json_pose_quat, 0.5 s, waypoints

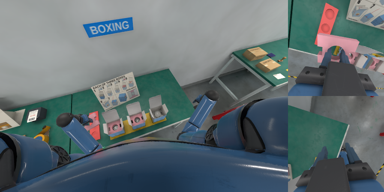R 384 -502 257, 18 -17 -97, -77 -64 -3, 60. L 335 375 273, 20 -4 -98, 37 -92 11, 29. Base. Camera 96 -8 991, 50 -6 -87, -12 -99 0
{"right": {"position": [0.384, -0.502, 0.257], "rotation": [0.039, 0.897, -0.424, 0.120], "gripper": 0.060}, "left": {"position": [0.335, 0.375, 0.273], "rotation": [0.038, 0.975, 0.196, 0.095], "gripper": 0.029}, "base": [0.000, 0.000, 0.000]}

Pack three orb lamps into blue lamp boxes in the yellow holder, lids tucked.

{"left": {"position": [0.357, 0.250, 0.309], "rotation": [0.039, 0.977, 0.173, 0.115], "gripper": 0.035}}
